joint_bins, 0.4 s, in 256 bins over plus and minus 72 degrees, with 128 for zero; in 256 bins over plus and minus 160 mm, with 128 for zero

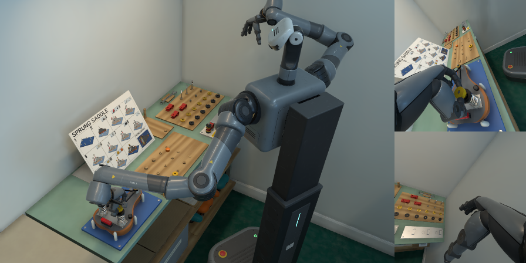R joints 60 87 -32 123 80 -84 53, 550 -253 501, 0 0 -100, 100 0 0, 96, tips 17 -13 122, 29 106 123, 6 107 125, -18 107 121. L joints -41 51 47 83 100 -88 -88, 173 660 134, -1 0 -100, -74 67 1, 10, tips 16 -28 107, 25 -63 109, 6 -44 66, -13 -40 59. Torso joints 759. Base. Camera -789 953 1287, 65 -44 -62, -54 -84 3

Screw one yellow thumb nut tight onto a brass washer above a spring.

128 128 128 128 128 128 128 255 128 128 128 128 128 128 128 128 128 128 128 128 136 139 117 117 129 111 97 28 127 134 130 129 120 131 128 128 129 128 128 128 128 128 128 128
